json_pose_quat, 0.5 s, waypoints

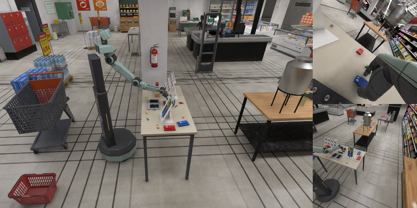R 677 -446 885, 0 0 -100, 88 -48 0, 24, tips 19 26 149, 20 86 150, 8 52 90, -13 48 80. Base. Camera -515 -2089 2133, 43 74 -52, 86 -51 0
{"arm": {"position": [0.677, -0.446, 0.885], "rotation": [0.001, 0.859, 0.512, 0.000], "gripper": 0.024, "thumb": [0.019, 0.026, 0.149], "index": [0.020, 0.086, 0.150], "middle": [0.008, 0.052, 0.090], "ring": [-0.013, 0.048, 0.080]}, "base": [0.000, 0.000, 0.000]}

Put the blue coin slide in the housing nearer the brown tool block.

{"arm": {"position": [0.677, -0.445, 0.880], "rotation": [0.001, 0.859, 0.512, 0.001], "gripper": 0.018, "thumb": [0.019, 0.031, 0.149], "index": [0.020, 0.081, 0.150], "ring": [-0.013, 0.048, 0.081]}}
